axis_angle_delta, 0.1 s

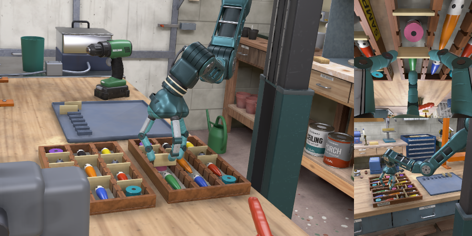R 358 468 66, -4 23 -97, -95 28 11, 51, tips 0 -40 153, 35 20 153, -19 11 148. Base. Camera 538 1486 490, -18 -94 -30, -98 16 8

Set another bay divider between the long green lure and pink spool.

position: 0.0 0.0 -0.4; rotation: -1.00 0.06 0.06 0.1; gripper: 3.6; thumb: 0.0 1.5 -0.4; index: -1.8 -1.1 -0.6; middle: 0.1 0.0 -0.1
base: 0.0 0.0 0.0
